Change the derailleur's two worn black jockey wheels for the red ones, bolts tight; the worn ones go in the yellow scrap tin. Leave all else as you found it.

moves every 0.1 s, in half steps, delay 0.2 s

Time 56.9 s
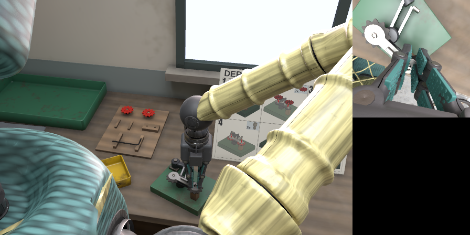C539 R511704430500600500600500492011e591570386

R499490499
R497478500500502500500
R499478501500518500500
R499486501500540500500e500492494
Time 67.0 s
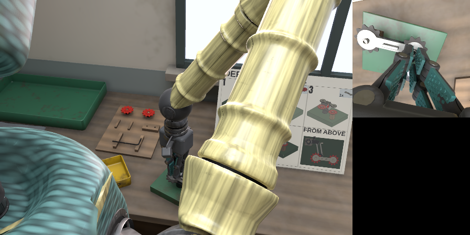C539 R497705440500600500415500553006e555549402

R489502497499392501500e534532501
R489502494499392501500e531532501
R490502493499392501500e530528499
R493502490499392501500e526526498
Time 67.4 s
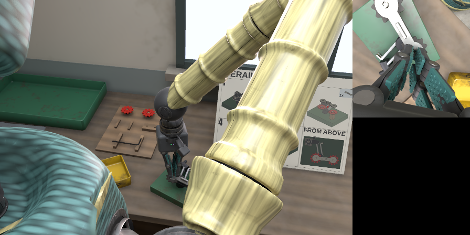C539 R494705440501600500403501475006e562556403

R495502489500390500500e523524498
R496502487500390500500e523522498
R499502487499392499500e523522498
R503502486497392500500e523520495
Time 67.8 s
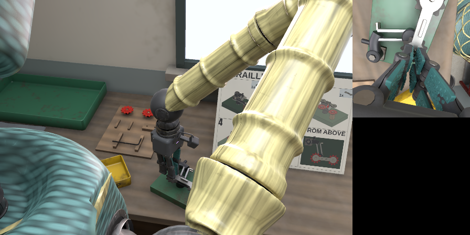C539 R491705438500600501452501412006e567561402

R505502487497392500500e523518495
R509502489500394500500e521516493
R510502490500396500500e520512492
R512502492499398499500e519512493
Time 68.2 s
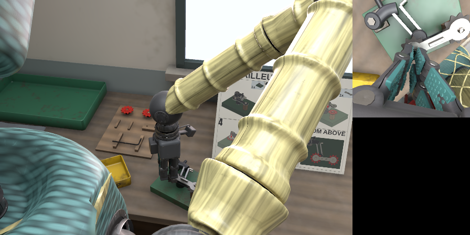C539 R491705435500600500531500405006e571564401

R514502495499398499500e517512492
R514502498500400500500e519512491
R513502499501408499500e517510492
R510502502501432499500
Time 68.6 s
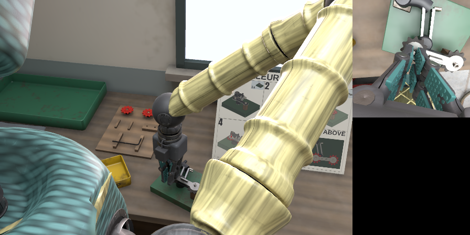C539 R493705433500600500588500453006e576567400

R506502503500466500500
hold
hold
R500500500500500500500
